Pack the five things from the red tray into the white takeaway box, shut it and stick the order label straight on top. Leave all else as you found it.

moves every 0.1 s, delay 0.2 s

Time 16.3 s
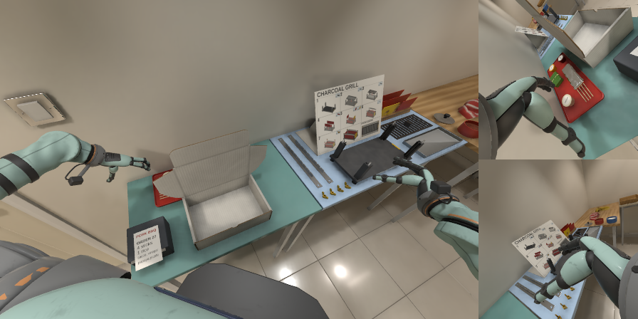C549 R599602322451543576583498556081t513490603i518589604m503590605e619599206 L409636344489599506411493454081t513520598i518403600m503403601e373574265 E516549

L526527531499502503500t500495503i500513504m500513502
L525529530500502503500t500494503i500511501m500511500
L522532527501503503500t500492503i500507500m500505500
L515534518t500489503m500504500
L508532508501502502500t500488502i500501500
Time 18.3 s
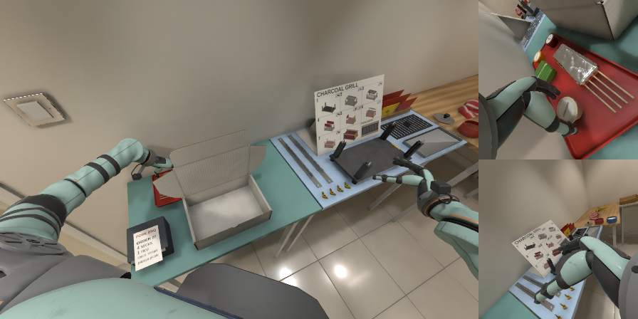C549 R599602323450543576583498556081t513490603i518589604m503590605e619599206 L423665363482598505409486460061t513498605i518425605m503424605e394596287 E516549

L500504499t500495500i500506500m500505500
Li500505500m500505500
Lt500496500i500505500m500505500
Lt500496500i500505500m500505500
Lt500496500i500505500m500505500
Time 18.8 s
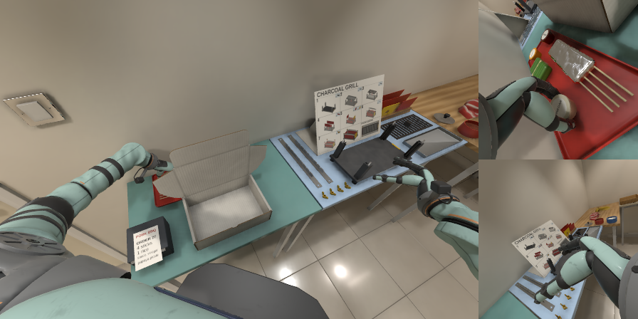C549 R599602322450543576583498556081t513490603i518589604m503590605e619599206 L423669363482598505409486460046t513491605i518433605m504431605e396598287 E516549

Lt500501500i500499500m500505500
Li500499500m500505500
Lt500496500i500502500m500500499
Lt500490499i500506499m500500499
Lt500486498i500508499m500501499
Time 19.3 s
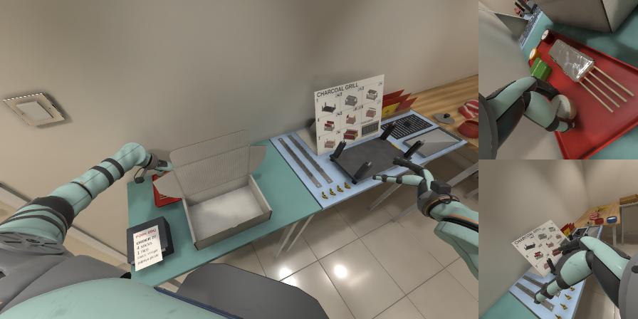C549 R599602322450543576583498556081t513490603i518589604m503590605e619599206 L423669363482598505409486460043t513491605i518435605m504437606e396598287 E516549

Lt500488499m500503500
L500497499i500508499m500505499
L500492499i499509499m500506499
L500486498
L500478498t501490499m500505499
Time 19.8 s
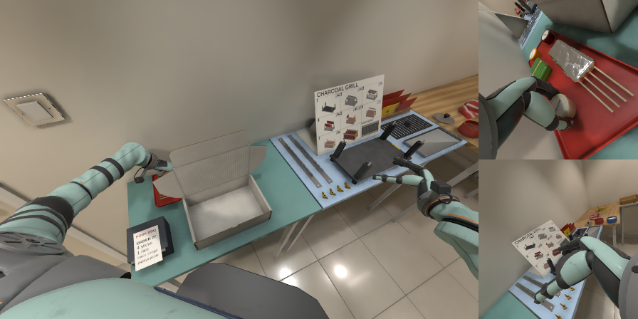C549 R599602322450543576583498556081t513490603i518589604m503590605e619599206 L423668363482598506409486460038t512487604i518437605m503436605e395598287 E516549

L500473499
L500481499
hold
L500498500
hold
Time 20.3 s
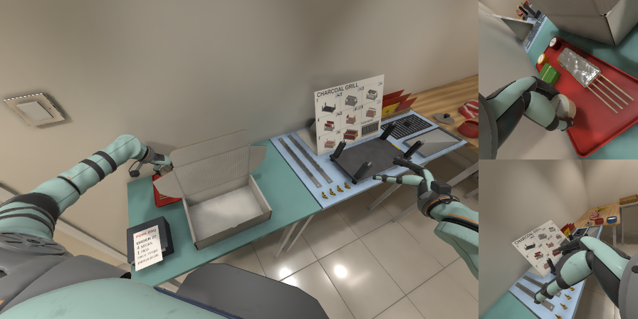C549 R599602323450543576583498556081t513490603i518589604m503590605e619599206 L423659363482598506409486460038t513488604i517437605m503437605e391593286 E516549

L500494499500499500500
L504475497500494500500
L508455496500489500500
L511448494500487501500e484475498
L514448493499487501500
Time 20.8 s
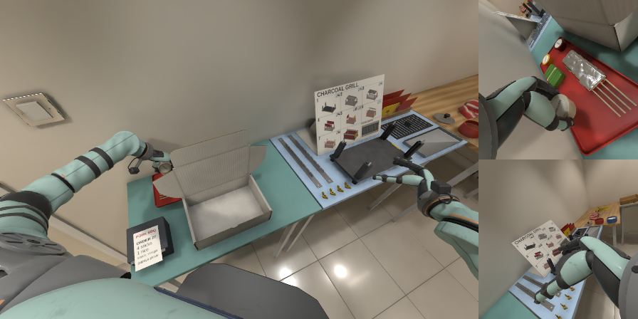C549 R599602322450543576583498556081t513490603i518589604m503590605e619599205 L425649363482598504413486452038t513488604i517437605m503437605e387588285 E516549

L516448493499488500500
L518449492499488500500
L520450492499488500500
L521450491499488500500
L523451490500488500500
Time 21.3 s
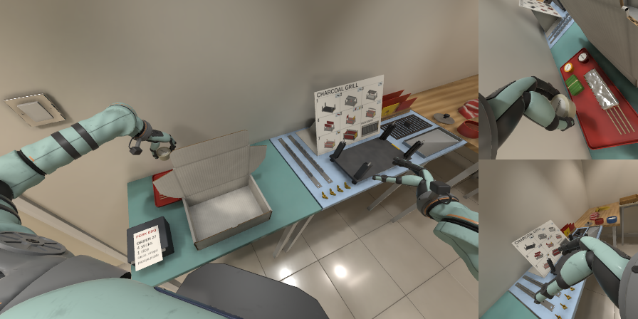C549 R599603323450543576583498556081t513490603i518589604m503590605e619599206 L434621359480598498427484433038t513488604i517437605m503437605e381572287 E516549

L525453489500488500500
L528455488499488500500
L530456487499488500500
L534460485500488500500
L537465484500489500500
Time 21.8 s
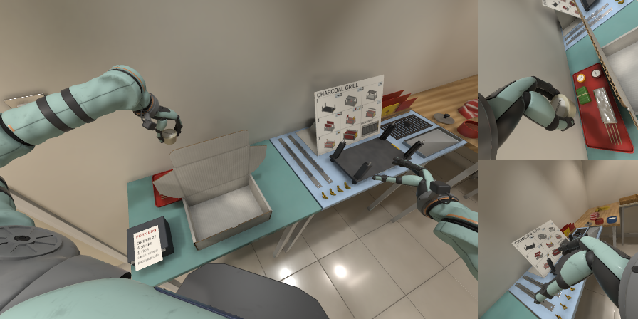C549 R599603323450543576583498556081t513490603i518589604m503590605e619599206 L449596353480598493445483418038t513488604i517437605m503437605e385559296 E516549

L541470483500489500500e527487530
L544476480500489500500e533488532
L545485477500489499500
L545495476500489499500
L542508474500489500500
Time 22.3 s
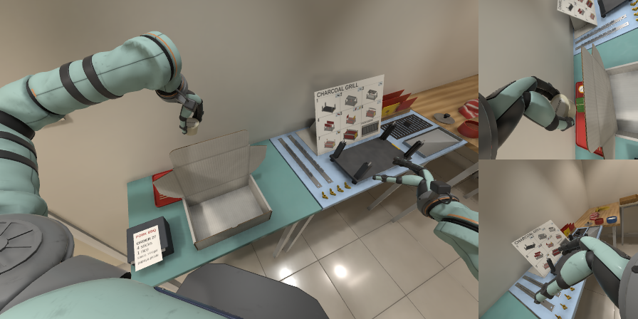C549 R599602322450543576583498556081t513490603i518589604m503590605e619599206 L470582344480598490462483409038t513488604i517437605m503437605e396552309 E516549

L536521472500489500500
L525533473500489499500e529511515
L514541475500490499500
L503546478500490499500
L495546481501490499500
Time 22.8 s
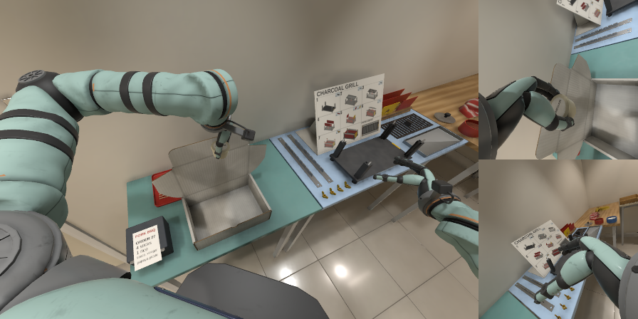C549 R599602322450543576583498556081t513490603i518589604m503590605e618598206 L488593330482597487482483403038t513488604i517437605m503437605e416548321 E516549

L490547482500490499500e500531497
L487548484500490499500e496536493
L485548485501491499500e493536490
L484549486501491499500
L484548488501491499500
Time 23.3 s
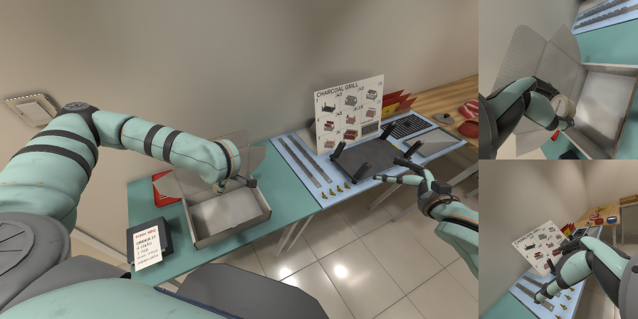C549 R599603322450543576583498556081t513490603i518589604m503590605e618599206 L484624319486598484502485401038t513487604i517437605m503437605e419568320 E516549

L484548489501491500500
L484548490501492500500
L486548492501492499500
L490545494500493499500
L493540497500495499500
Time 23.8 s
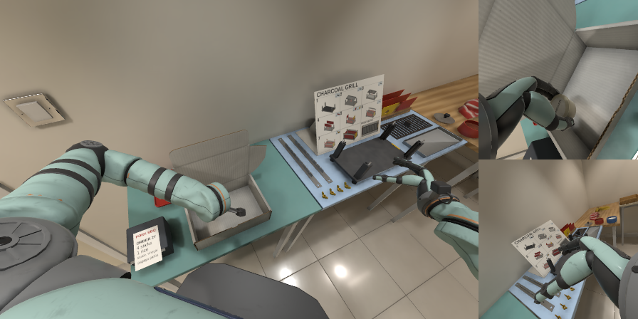C549 R599602322450543576583498556081t513490603i518589604m503590605e618599206 L476652314490598484518486403038t513487604i517437605m503437605e414586311 E516549

L497532498501497499500
L499524499
L500512499t499489498m501504499
L499502499
hold
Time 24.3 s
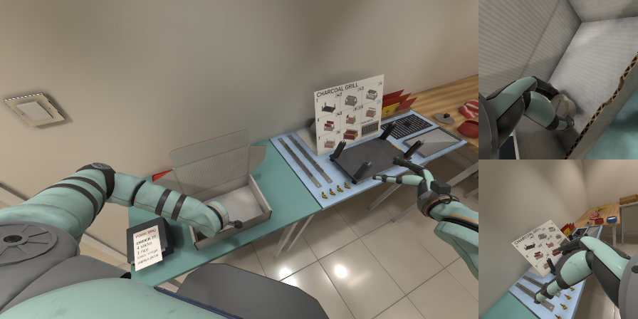C549 R599602323450543576583498556081t513490603i518589604m503590605e618599206 L475668313491598484523486404038t513487604i517437605m503437605e415594307 E516549

hold
Lt501490499
hold
Lt501495500i500504500m500502500
L500500499t499500500i500500501m500500501
Lt500501500i500499500m500499500
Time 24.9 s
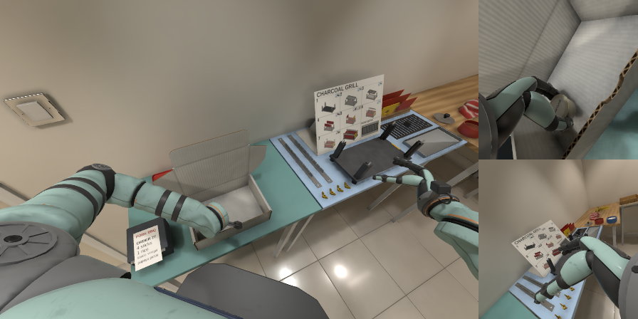C549 R599602323450543576583498556081t513490603i518589604m503590605e618599206 L475669313491598484523486404038t512487604i518437605m504437605e415594306 E516549

Lt500501500i500499500m500499500
Lt500502500i500498499m500498499
Lt500502500i500497500m500497500
L499497500t500509500i500490500m500491500
L499495500t501513500i500486500m500486500
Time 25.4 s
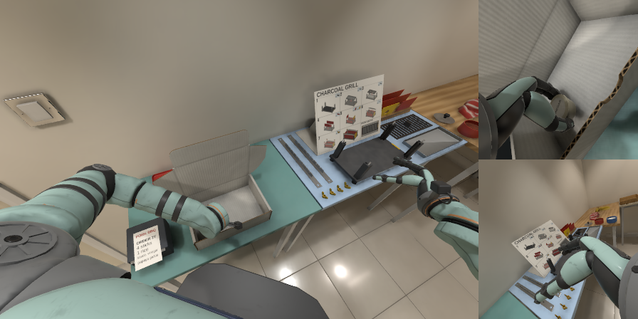C549 R599602322450543576583498556081t513490603i518589604m503590605e618599206 L475669313491598484523486404043t512490604i518435606m504434605e415595306 E516549

L500488499t501516500i500483500m500483500
L500477499500502500500t501517497i500483497m500482498e497489507
L503468501501506499500t501517494i500483494m500482495e496483510
L509464504501512498500t500517491i500483491m500483492e495480510
L513462506502517497500t499516490i500484490m500485491e496477511
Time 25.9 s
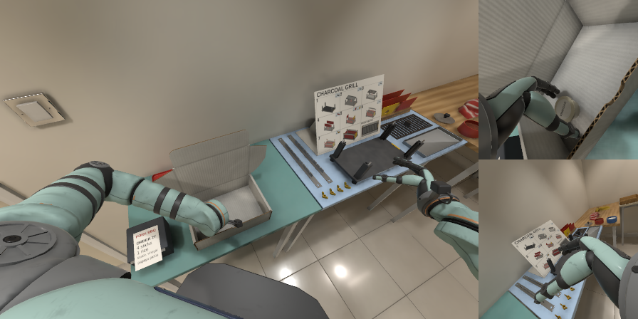C549 R599602322450543576583498556081t513490603i518589604m503590605e619599206 L475662313491598484520486403081t513509603i518413605m504413605e414590309 E516549

L516461507502518496500t499510494m500489493
L517459509502517496500t500505496
L518458510503517497500
L519458511503518497500
L519456512503518497500
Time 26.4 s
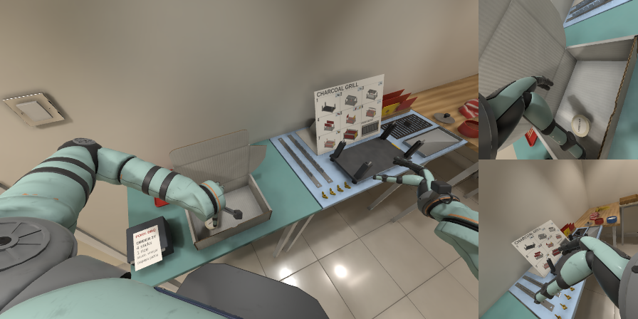C549 R599602322450543576583498556081t513490603i518589604m503590605e619599206 L484640318494599491489490401081t512527593i518395594m504395595e413576315 E516549

L519454513504517496500
L518454514504517496500e499468506
L516453516504516497500
L515452517504515497500
L511453519504514498500
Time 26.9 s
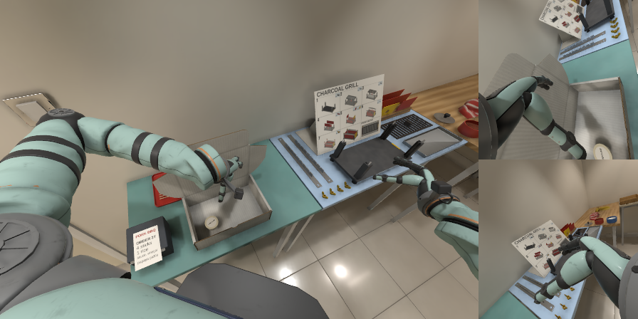C549 R599602322450543576583498556081t513490603i518589604m503590605e618599206 L494618325497600498458497409081t513527593i518395594m504394595e412563318 E516549

L506453521504514498500
L499454524504513498500
L491457527504512498500
L481464529504511498500
L471473531504510499500
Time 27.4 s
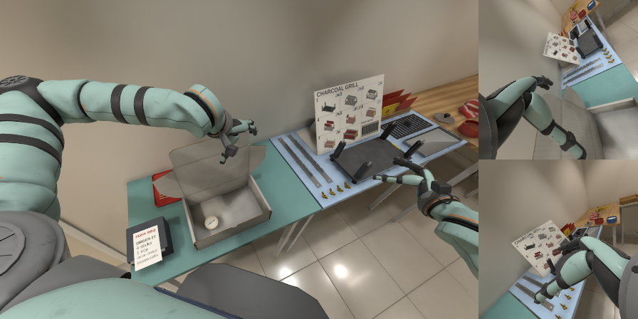C549 R599602322450543576583498556081t513490603i518589604m503590605e618599206 L499590338502600506434506425081t513527593i518395594m504394595e406545316 E516549

L463484531504510500500
L459497530504509500500
L459510528504508501500
L461520525504508501500
L465530521503507501500
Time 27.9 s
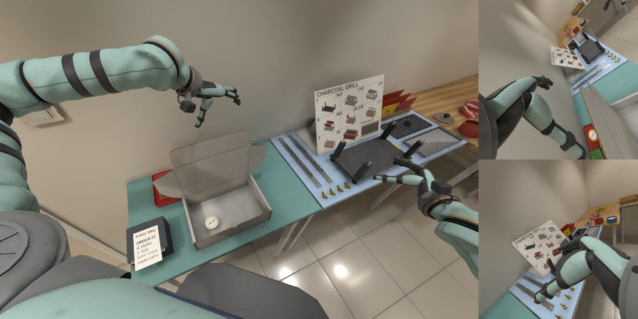C549 R599602322450543576583498556081t513490603i518589604m503590605e619599206 L483581354506599512422512439081t513527593i518395594m504394595e394543307 E516549

L470537518503506502500
L476541516503505503500
L480544514503504503500
L484547511502504503500
L487548509502503504500
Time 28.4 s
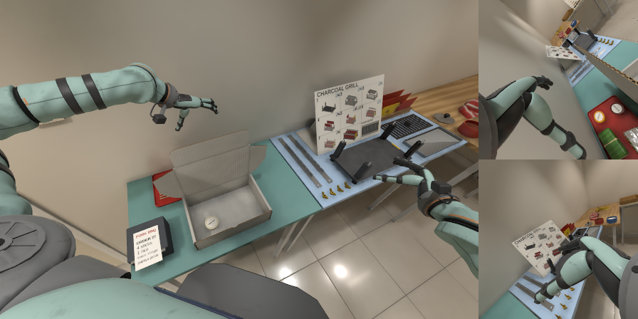C549 R599602322450543576583498556081t513490603i518589604m503590605e619599206 L466598367505598517415513450081t513527593i518395594m504394595e388550301 E516549

L489548509502502504500
L491549508502501504500
L492549507501501505500
L494549506501500505500
L496550506501499505500
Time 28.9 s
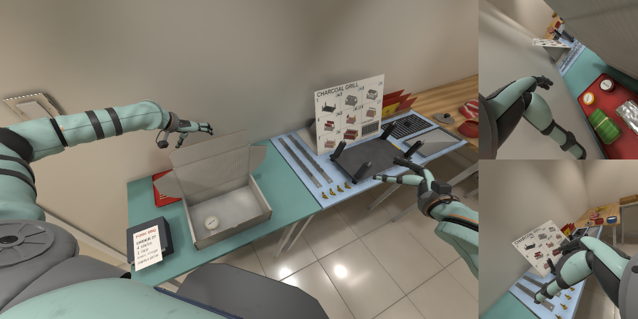C549 R599602322450543576583498556081t513490603i518589604m503590605e619599206 L458629373499598519411508455081t513527593i518395594m504394595e393568303 E516549

L497550505501498506500e519525507
L498548503501498506500
L499542503501498505500
L500530501501498503500
L500512499
